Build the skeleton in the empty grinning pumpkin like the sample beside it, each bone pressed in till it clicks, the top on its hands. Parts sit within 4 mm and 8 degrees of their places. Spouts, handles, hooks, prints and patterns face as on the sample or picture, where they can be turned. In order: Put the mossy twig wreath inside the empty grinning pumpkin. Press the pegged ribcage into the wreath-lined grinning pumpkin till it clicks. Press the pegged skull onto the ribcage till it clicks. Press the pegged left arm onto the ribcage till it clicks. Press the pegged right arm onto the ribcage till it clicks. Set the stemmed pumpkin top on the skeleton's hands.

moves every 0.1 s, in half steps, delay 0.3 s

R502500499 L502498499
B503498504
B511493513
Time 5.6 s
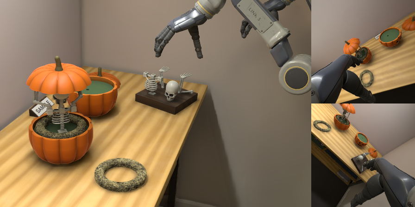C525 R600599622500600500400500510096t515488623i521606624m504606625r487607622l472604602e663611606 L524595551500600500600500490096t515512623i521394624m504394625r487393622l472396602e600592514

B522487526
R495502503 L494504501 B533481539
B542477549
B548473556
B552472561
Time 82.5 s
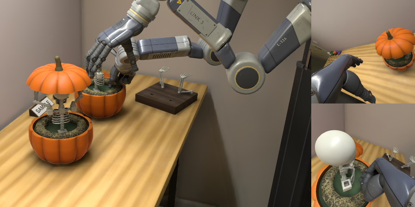C525 R470652619461592511527500596000t521544580i517547624m506543575r490540566l478539560e557609608 L479595513500600500594500533096t515512623i521394624m504394625r487393622l472396602e564592512

R502494499
hold
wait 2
R511478498
R520458495
R524454493
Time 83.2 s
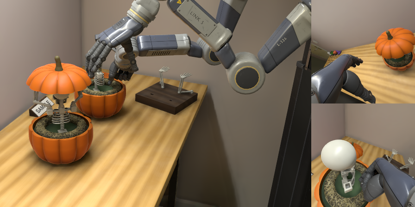C525 R469649619461592511527500596000t521544580i517547624m506543575r490540566l478539560e557608608 L479595513500600500594500533096t515512623i521394624m504394625r487393622l472396602e564592512

R522456494
R516464496
R511474496
hold
R504496500
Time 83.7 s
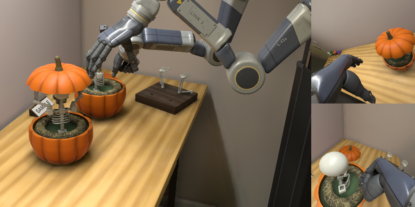C525 R473640618461591511527500596000t521544580i517547624m506543575r490540566l478539560e559609608 L480595513500600500594500533096t515512623i521394624m504394625r487393622l472396602e564592512

R503498501
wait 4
R500498500
hold
hold
hold
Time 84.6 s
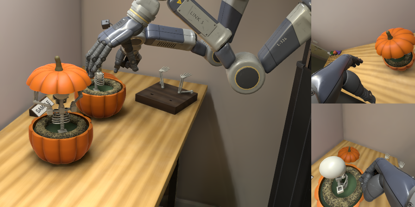C525 R475636617461592511527500596000t521544580i517547624m506543575r490540566l478539560e559609608 L479595513500600500594500533096t515512623i521394624m504394625r487393622l472396602e564592512

Rt499500502i499504501
Rt499498517i499513503
Rt497481538i497534504
Rt493454541i496547501l501500500
Rt496450526i499546497
Rt498463507i501529496
Rt500482498i501514497
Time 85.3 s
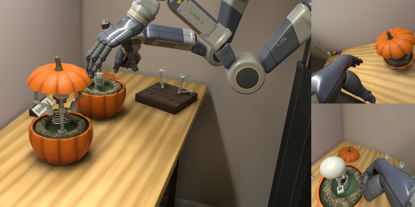C525 R474636617461592511527500596000t520542598i516557627m506543575r490540566l478539560e559609608 L479595513500600500594500533096t515512623i521394624m504394625r487393622l472396602e564592512

Rt500492499i500510497
hold
Rt500498500
hold
Ri500501500
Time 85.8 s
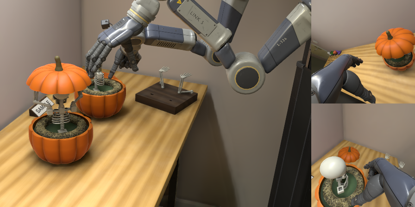C525 R474636617461592511527500596066t515491623i515600626m506543575r490540566l478538560e559609608 L479595513500600500594500533096t515512623i521394624m504394625r487393622l472396602e564592512

R505498504501496497500t500512501i500492501
R512500514501488490500i500489501
R519500521503480485500t500512501i500487501
R525502527504476479500t500512500i500487500
R528502532505474476500t500513500i500486500
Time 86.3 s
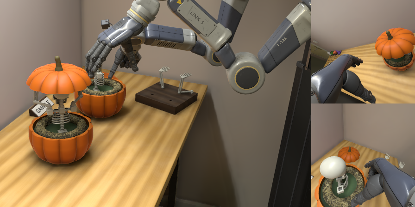C525 R474636617462592511527500596071t515488623i515605624m506543575r490540566l478538560e559609608 L479595513500600500594500533096t515512623i521394624m504394625r487393622l472396602e564592512

R529502534505472476500t500512500i500487500
R526502533505472476500t500511500i500487500
R526502533505472476500t500510500i500495500
R528504532503472477500i500495500
R526504529503472477500t500501500i500496500m500500499
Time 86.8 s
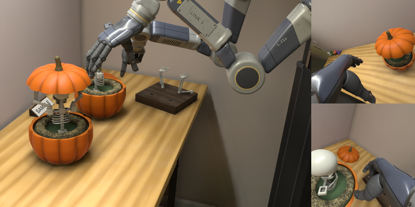C525 R481637625479597507502493600036t515511624i515581625m506543575r490540566l478538560e566611611 L479595513500600500594500533096t515512623i521394624m504394625r487393622l472396602e564592512

R526504529505472476500t501511498i502484497m500500497r500501498l501501498
R527502531505474476500t500502500i500497500m501500500r500501500l500501500
R528504532505474476500t501513498i501489498m500500499r500500498l500501498
R528504532505472476500t499496501i498507502m500500502r500500501l500500501
R530504531505472476500i499506501
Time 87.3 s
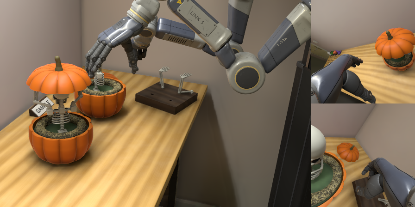C525 R488639633497600507477492597023t515520624i515573625m506543574r490540566l478539560e572612612 L479595513500600500594500533096t515512623i521394624m504394625r487393622l472396602e564592512

R529502530505472476500
R526504529505472476500
R526504529505472476500
R527504531503472477500
R529504530502472476500
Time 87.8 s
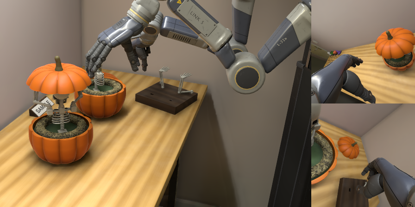C525 R496640643517598514451496587019t515523624i515571625m506543574r490541566l478539559e577612612 L479595513500600500594500533096t515512623i521394624m504394625r487393622l472396602e564592512

R528504528505472476500
R528504528505474476500
R525506523504476479500
R520508519504480484500
R519512517503486489500
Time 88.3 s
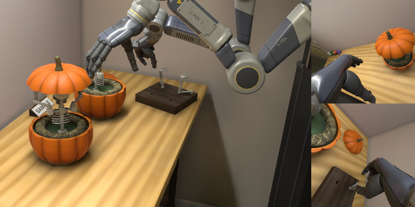C525 R504641653535590526428509569021t515522625i515572626m506543575r490541566l478539560e580612611 L479595513500600500594500533096t515512623i521394624m504394625r487393622l472396602e564592512

R518520515
R515518510
R509508504
hold
hold
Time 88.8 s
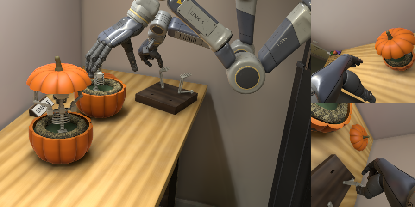C525 R509644658543584534420517557021t515522625i515572626m506543575r490541566l478539560e583612610 L479595513500600500594500533096t515512623i521394624m504394625r487393622l472396602e564592512

R509514504
R518528511
R522532515
R520530514500500500500
R516524512
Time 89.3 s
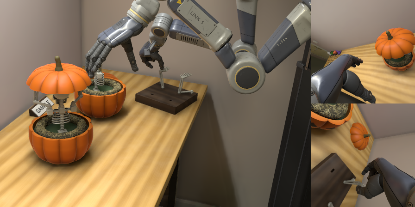C525 R510646659542584534420517557021t515522625i515572626m506543575r490541566l478539560e585612610 L479595513500600500594500533096t515512623i521394624m504394625r487393622l472396602e564592512

R514518508
hold
hold
R502498499
hold
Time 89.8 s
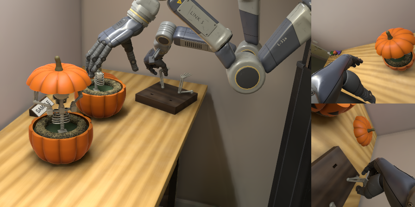C525 R515655663543584534420518557021t515522625i515572626m506543575r490541566l478539560e589612608 L479595513500600500594500533096t515512623i521394624m504394625r487393622l472396602e564592512

Rt500506500i500496500
Rt500507500i500495500
R503498501t500507500i500495500
Rt500506500i500495500
Rt500505500i500495500
Rt500505500i500494500
Rt500505500i500494500
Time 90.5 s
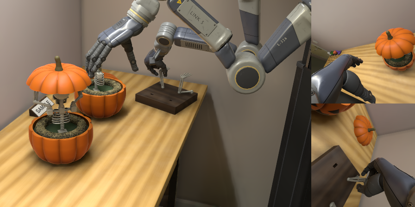C525 R516655663543584534420518557013t515528625i515568626m506543574r490541566l478539560e589612608 L479595513500600500594500533096t515512623i521394624m504394625r487393622l472396602e564592512

Rt500505500i500494500
Rt500505500i501494500
Rt500502499i500497499
Rt501507497i501493497m500500498r500500499l501500499
Rt501510496i501491496m500500497r500500497l501500497
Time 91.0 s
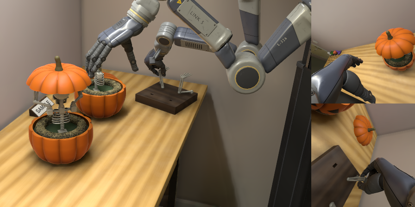C525 R516655664543584534420518557003t515534625i516561626m506543574r490541566l478539560e589612608 L479595513500600500594500533096t515512623i521394624m504394625r487393622l472396602e564592512

hold
Rm500500497r500500497
Rt501506499i501494499m500500497r500500497l501500498
Rt500504499i500496499m500500497l500500498
Rm500500497r500501498
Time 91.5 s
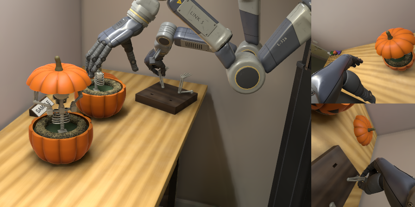C525 R516655664543584534420518557001t515536624i516559625m506543572r490541563l479539557e589612608 L479595513500600500594500533096t515512623i521394624m504394625r487393622l472396602e564592512

Rl500501499
R502494499i501496499
R502488499
R502482499
R502478499
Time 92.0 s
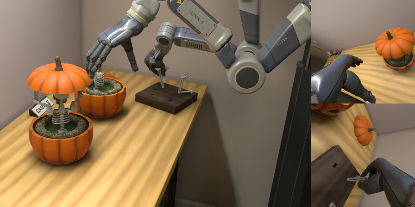C525 R516655664543584534420518557002t515535624i516560625m506544568r490541560l479540555e589612608 L479595513500600500594500533096t515512623i521394624m504394625r487393622l472396602e564592512

R502470499
R501464497500498500500
R492456493500490500500
R485452490500480500500
R483462487499472498500
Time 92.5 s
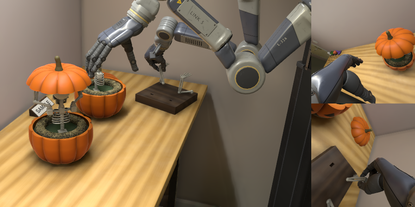C525 R516650663543584534420518557002t515535624i516560626m506544568r490541560l479540555e588612608 L479595513500600500594500533096t515512623i521394624m504394625r487393622l472396602e564592512

R484474488499466498500
R483482487500464500500
R482484485500464500500
R479484484498464501500
R478484485498462501500
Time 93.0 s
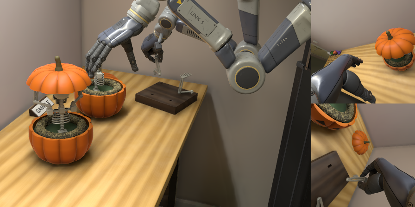C525 R510640661534584543409518536002t515535624i516560626m506544568r490541560l479540555e588612608 L479595513500600500594500533096t515512623i521394624m504394625r487393622l472396602e564592512

R477482483500462500500
R477480483500464500500
R477482483500464500500t502505499
R478482485500464500500
R479484484498464501500
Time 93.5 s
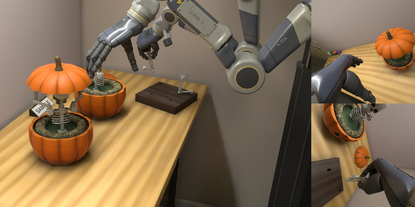C525 R503635657517584552402519501002t515535624i516560626m506544568r490541560l479540555e588612608 L479595513500600500594500533096t515512623i521394624m504394625r487393622l472396602e564592512

R480484486498462501500
R480484489500462500500
R479484487500464500500
R478484485499464498500
R478482485499462498500
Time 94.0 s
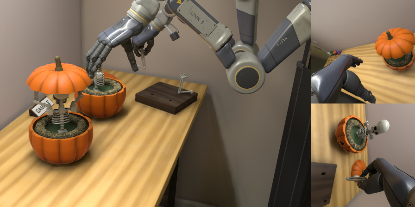C525 R496631653499584554406518470001t516535625i516560626m506544568r490541560l479540555e585612609 L479595513500600500594500533096t515512623i521394624m504394625r487393622l472396602e564592512

R476480486500462500500
R476482486498464501500
R476482486498464501500
R476482486500464500500e464494525
R477482488500464500500
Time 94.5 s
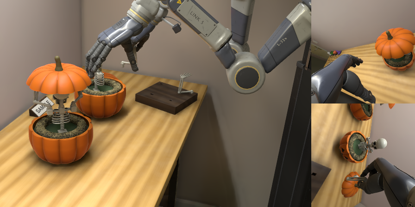C525 R489627649481584550423519439001t516535625i516560626m506544568r490541560l479540555e577612612 L479595513500600500594500533096t515512623i521394624m504394625r487393622l472396602e564592512

R480482489500464500500t500505498i501494498
R479482487500462500500t500506498
R480484489499462498500m500500499r500500499l500500499
R480484489499464498500t500505499i500496499
R477482488498464501500
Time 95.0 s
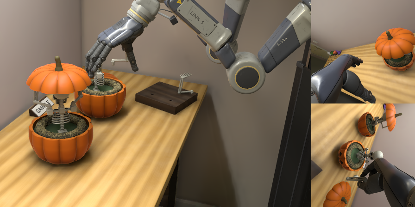C525 R480622645464584539452519414001t516535624i516560626m506544568r490541560l479540555e567611618 L479595513500600500594500533096t515512623i521394624m504394625r487393622l472396602e564592512

R476482486498464501500m500500501r500500501l500500501
R474482487500464500500
R474480487500464500500
R476480486500464500500
R477482488500462500500
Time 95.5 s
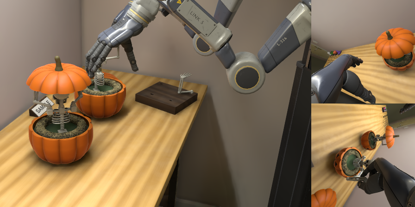C525 R473618641453585523485518403001t516535624i516560626m506544567r490541560l478540554e555607624 L479595513500600500594500533096t515512623i521394624m504394625r487393622l472396602e564592512

R478484490500462500500
R478484490498464501500
R480484489498466501500
R486488492500470500500
R490496494500474500500
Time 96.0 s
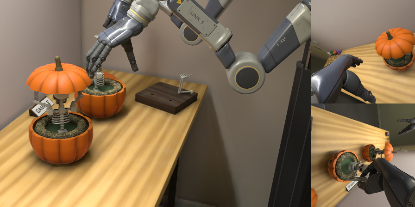C525 R466614638448585507517518403001t516535624i516560626m506544568r490541560l478540555e544599631 L479595513500600500594500533096t515512623i521394624m504394625r487393622l472396602e564592512

R493508495500484500500
R494518494
R498514497
hold
hold
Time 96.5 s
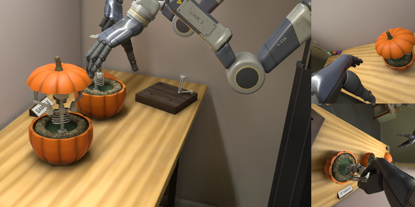C525 R461613635448585493541518411001t516535624i516560626m506544568r490541560l478540555e536593635 L479595513500600500594500533096t515512623i521394624m504394625r487393622l472396602e564592512

hold
hold
R502500499500498500500
R500502500499494498500
R498500501499494498500
R500500500
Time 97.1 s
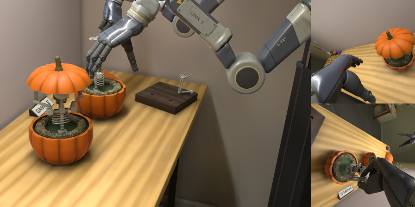C525 R460615635448585493541518411001t516535624i516560626m506544568r490541560l478540555e537593635 L479595513500600500594500533096t515512623i521394624m504394625r487393622l472396602e564592512

R503502501500498500500
R504504500
R503506498
R503508498
R502508499
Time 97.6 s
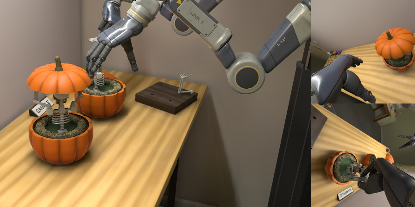C525 R460616636449586490545517412001t516535624i516560626m506544568r490541560l478540555e536592636 L479595513500600500594500533096t515512623i521394624m504394625r487393622l472396602e564592512

R502506499
R503504498
R503504498
hold
hold
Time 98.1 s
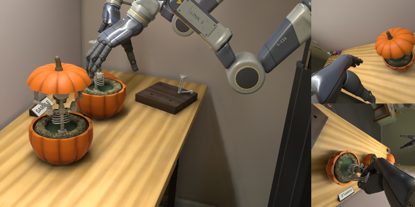C525 R460618635449586490545517412001t516535624i516560626m506544568r490541560l478540555e536593635 L479595513500600500594500533096t515512623i521394624m504394625r487393622l472396602e564592512

hold
hold
hold
R503496498
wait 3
R503488498
R503478498
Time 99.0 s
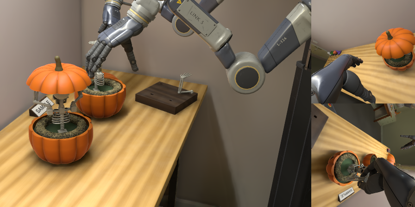C525 R460619635449586490545517412001t516535624i516560626m506544568r490541560l478540555e536593635 L479595513500600500594500533096t515512623i521394624m504394625r487393622l472396602e564592512

R503474498
R502476499
R502484499
hold
hold
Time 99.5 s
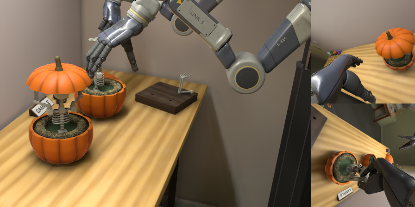C525 R460615635449586490545517412001t516535624i516560626m506544568r490541560l478540555e536592636 L479595513500600500594500533096t515512623i521394624m504394625r487393622l472396602e564592512

R503504498498502501500t500504499i501494499
R503508498
R503508501499504503500
R503506501
R503504498
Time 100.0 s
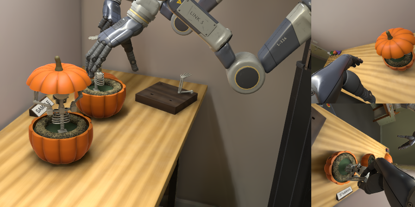C525 R460614635449585490544516412001t515535625i516560626m506544568r490541560l478540555e535592636 L479595513500600500594500533096t515512623i521394624m504394625r487393622l472396602e564592512

R503504498498500501500
R503506498
R502508499
R502508499
R503506498
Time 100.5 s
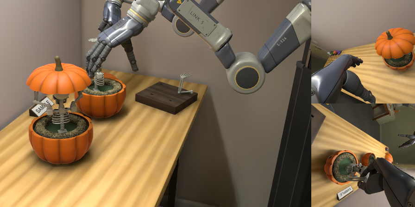C525 R460616635448585490543516411002t515535625i516559626m506544568r490541560l478540555e537593635 L479595513500600500594500533096t515512623i521394624m504394625r487393622l472396602e564592512

R503504498
R503504498
hold
hold
hold
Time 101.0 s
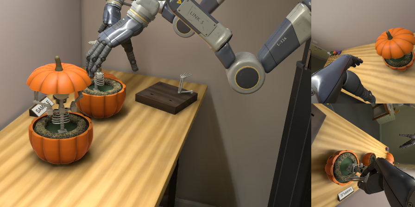C525 R460619635448585490543516411002t515535625i516559626m506544568r490541560l478540555e537594635 L479595513500600500594500533096t515512623i521394624m504394625r487393622l472396602e564592512

Rt500502499i500498499
R504496500t500499500i500499500
R504494500t500499500i500502500
Rt500498500i500503500
R503496498t500496500i500504500
R506492499t500493500i499507500m500500502r500500501l500500501
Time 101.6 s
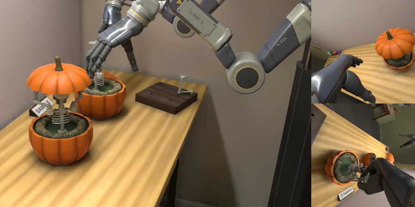C525 R460619635448585490543516411003t515534625i516560626m506544568r490541560l478540555e537594635 L479595513500600500594500533096t515512623i521394624m504394625r487393622l472396602e564592512

R512478500t500489500i499511500r500499503l501499502
R517464502500502500500m500500502l501499503
R507464500502514499500m500500502r500499503l501499503
R492474498501526497500i500501499m500500502l500500502
R480482493500532496500m500500502r500500502l500500502
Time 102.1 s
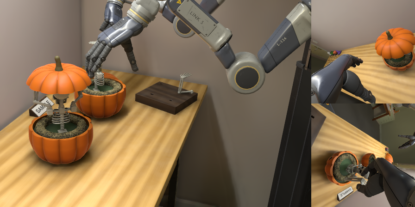C525 R461616636448585490542516411017t515525625i515569626m506544570r490541562l479540556e537594635 L479595513500600500594500533096t515512623i521394624m504394625r487393622l472396602e564592512

R473488493500534496500m500500502
R471490494501534497500m500500502
R475492496501532497500m500500502r500500501
R479500496499520498500
R485510497500508500500
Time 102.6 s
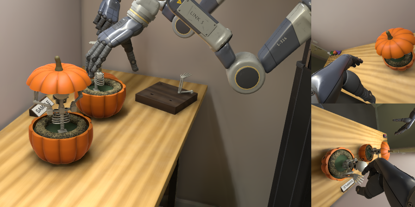C525 R458610635450586502521515403022t515521625i515572625m506544572r490540565l479539559e536594633 L479595513500600500594500533096t515512623i521394624m504394625r487393622l472396602e564592512

R495512499
R502510499
R503512498
R503518498
R503524498i500501501
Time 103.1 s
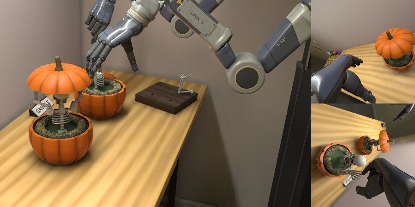C525 R452612635452587510506515401022t515521625i515572625m506544574r490540566l479539560e535593631 L479595513500600500594500533096t515512623i521394624m504394625r487393622l472396602e564592512

R503530498i501502501
R502538499i501503502
R503544501i501505502
R503546501503500494500i501508503
R504548502i500511503
